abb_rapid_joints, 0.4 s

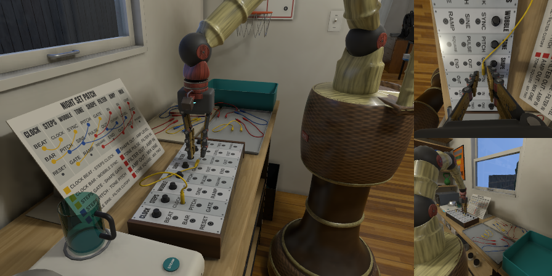R joints -25 31 38 59 0 52 131, 660 296 949, 0 0 -100, 96 -26 0, 21. Torso joints 287. Base. Camera 687 1012 1318, -7 -90 -42, -100 8 0
MoveAbsJ [-25.2,30.7,38.4,58.8,-0.2,51.8,130.6], vmax, fine, tool0;
g_MoveTo 21.1;
Set_torso [287.4];
Set_base [0.0,0.0,0.0];

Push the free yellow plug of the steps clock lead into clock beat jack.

MoveAbsJ [-25.9,33.1,38.8,57.7,0.0,49.8,131.1], vmax, fine, tool0;
g_MoveTo 20.3;
